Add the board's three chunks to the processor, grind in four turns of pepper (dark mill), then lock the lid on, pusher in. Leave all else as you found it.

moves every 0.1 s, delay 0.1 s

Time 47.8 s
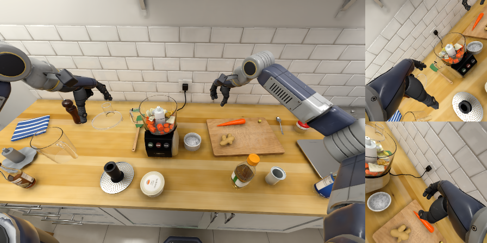C546 R546604382500600500463500593040t515519624i524575625m506574625r490540566l478539560e602570297 L430579343500600500471500404096t515512623i523394624m506394625r490460566l479461560e379572270 E502546

R556524514500519500500
R556524514500520499500e507509491
R556524513500520499500e506504493
R556524513500519500500e503505496
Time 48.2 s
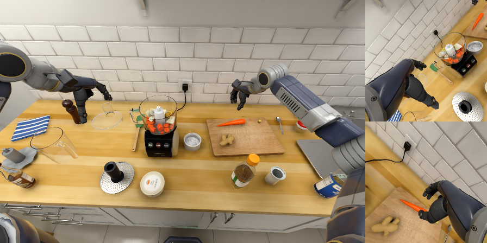C546 R568613388500600499488501599040t515519624i524575625m506574625r490540566l478539560e606574293 L430580343500600500471500404096t515512623i523394624m506394625r490460566l479461560e379572270 E502546

R556523514501519500500e500507498
R555523514501520499500e496506502
R555523513500520499500e493503505
R552522513500518499500
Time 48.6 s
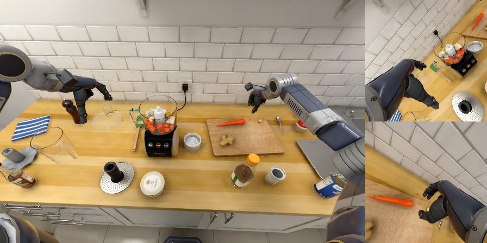C546 R597629393499600499521501598040t515519624i524575625m506574625r490540566l478539560e608580290 L432583341500600500471500404096t515512623i523394624m506394625r490460566l479461560e381576267 E502546

R548520512501516499500
R537516509501513500500
R525510506501509500500
R512504502501505499500
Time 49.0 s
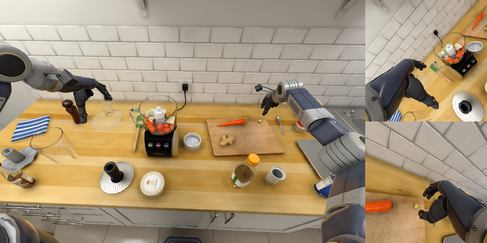C546 R613636397499600499539501592040t515519624i524575625m506574625r490540566l478539560e603581293 L432583341500600500471500404096t515512623i523394624m506394625r490460566l479461560e381576267 E502546

hold
R499499499
hold
hold
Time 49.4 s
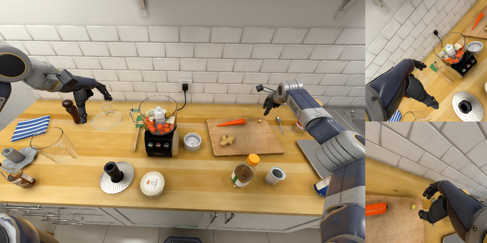C546 R615637398500600500542500591040t515519624i524575625m506574625r490540566l478539560e602581295 L432583341500600500471500404096t515512623i523394624m506394625r490460566l479461560e381576267 E502546

hold
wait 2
R499499499
hold
hold
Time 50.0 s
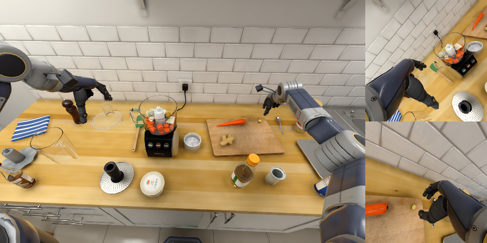C546 R615637398500600500542500591040t515519624i524575625m506574625r490540566l478539560e602581295 L432583341500600500471500404096t515512623i523394624m506394625r490460566l479461560e381576267 E502546

hold
hold
hold
hold
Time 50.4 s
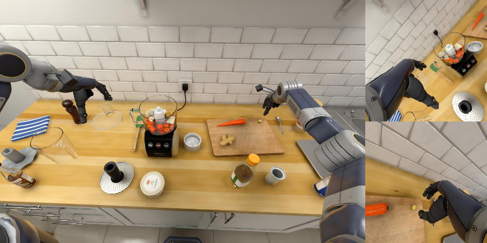C546 R615637398500600500542500591040t515519624i524575625m506574625r490540566l478539560e602581295 L432583341500600500471500404096t515512623i523394624m506394625r490460566l479461560e381576267 E502546

hold
hold
hold
hold
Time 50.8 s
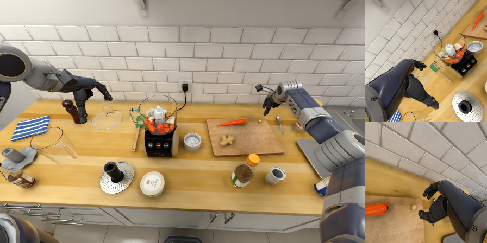C546 R615637398500600500542500591040t515519624i524575625m506574625r490540566l478539560e602581295 L432583341500600500471500404096t515512623i523394624m506394625r490460566l479461560e381576267 E502546

hold
hold
hold
hold
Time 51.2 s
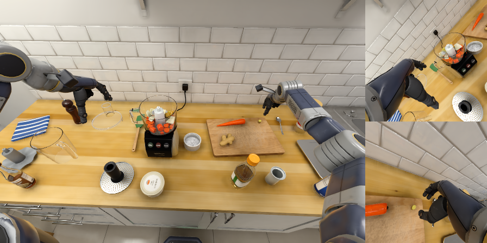C546 R615637398500600500542500591040t515519624i524575625m506574625r490540566l478539560e602581295 L432583341500600500471500404096t515512623i523394624m506394625r490460566l479461560e381576267 E502546

hold
hold
hold
hold
hold
